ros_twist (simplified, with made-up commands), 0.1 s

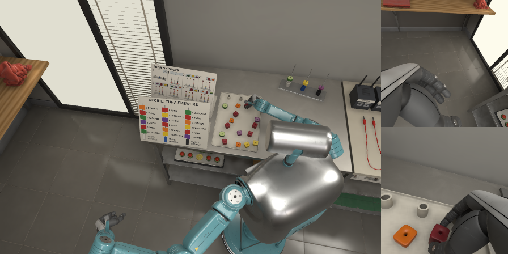R 616 -246 27, 35 29 -89, 63 -78 0, 18, tips 15 24 124, 15 70 126, 7 44 74. L 218 684 340, 37 -64 -67, -52 -74 42, 36, tips 15 -21 125, 21 -72 126, 4 -72 125. Base. Camera -176 470 1433, 49 -19 -85, -45 -89 -6

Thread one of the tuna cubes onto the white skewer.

right_twist: {linear: {x: 0.000, y: 0.000, z: -0.004}, angular: {x: 0.00, y: 0.00, z: 0.00}}
right_gripper: {position: 0.014}
right_thumb: {thumb_x: 0.000, thumb_y: 0.000, thumb_z: 0.000}
right_index: {index_x: 0.000, index_y: 0.000, index_z: 0.000}
right_middle: {middle_x: 0.000, middle_y: 0.000, middle_z: 0.000}
left_twist: {linear: {x: 0.000, y: 0.000, z: 0.000}, angular: {x: 0.00, y: 0.00, z: 0.00}}
left_gripper: {position: 0.036}
left_thumb: {thumb_x: 0.000, thumb_y: 0.000, thumb_z: 0.000}
left_index: {index_x: 0.000, index_y: 0.000, index_z: 0.000}
left_middle: {middle_x: 0.000, middle_y: 0.000, middle_z: 0.000}
cmd_vel: {linear: {x: 0.000, y: 0.000}, angular: {z: 0.00}}
